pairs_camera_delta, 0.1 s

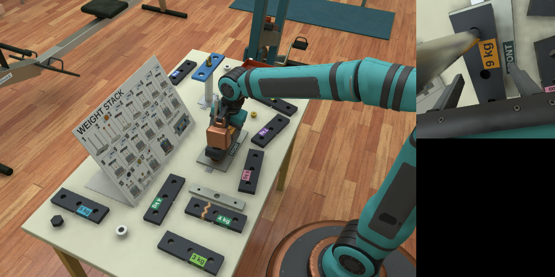R 53 -16 1210, -13 65 75, 90 40 -19, 78. Base. Camera 914, 0 -71 -71

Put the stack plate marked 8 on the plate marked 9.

position x=+0 y=-17 z=-18 | base forward=+0 left=+0 turn_left=+0.0
